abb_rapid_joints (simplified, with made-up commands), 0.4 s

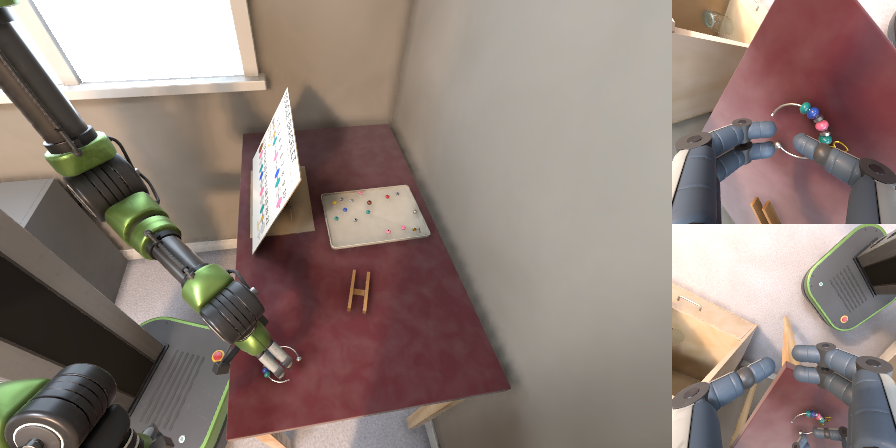R joints -17 -18 113 -32 -71 -124, 393 -181 90, 0 0 -100, -82 57 0, 16, tips 0 -17 130, 12 16 130, -12 16 130. L joints -27 6 81 -3 -98 2, 498 24 33, 46 -15 -88, -78 41 -48, 16, tips 0 17 130, 12 -16 130, -12 -15 130. Torso joints 727. Base. Camera 641 -142 732, -12 63 -77, 98 21 2
T_ROB_R: MoveAbsJ [-17.4,-17.7,112.9,-32.4,-71.1,-123.5], v10, fine, tool0;
T_ROB_R: g_MoveTo 16.2;
T_ROB_R: Set_thumb [0.0,-17.2,130.0];
T_ROB_R: Set_index [11.5,15.9,130.4];
T_ROB_R: Set_middle [-11.5,16.2,130.5];
T_ROB_L: MoveAbsJ [-27.4,6.0,80.7,-3.5,-98.3,2.2], v10, fine, tool0;
T_ROB_L: g_MoveTo 15.8;
T_ROB_L: Set_thumb [0.0,17.2,129.7];
T_ROB_L: Set_index [11.5,-15.8,130.3];
T_ROB_L: Set_middle [-11.5,-15.5,130.3];
Set_torso [726.8];
Set_base [0.0,0.0,0.0];

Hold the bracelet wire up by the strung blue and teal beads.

T_ROB_R: g_MoveTo 15.6;
T_ROB_R: Set_thumb [0.0,-17.2,130.1];
T_ROB_R: Set_index [11.5,15.8,130.5];
T_ROB_R: Set_middle [-11.5,16.2,130.2];
T_ROB_L: MoveAbsJ [-31.0,10.5,75.3,-17.2,-101.0,-25.9], v150, fine, tool0;
T_ROB_L: g_MoveTo 16.2;
T_ROB_L: Set_thumb [0.0,17.2,129.8];
T_ROB_L: Set_index [11.5,-15.9,130.3];
T_ROB_L: Set_middle [-11.5,-15.6,130.2];
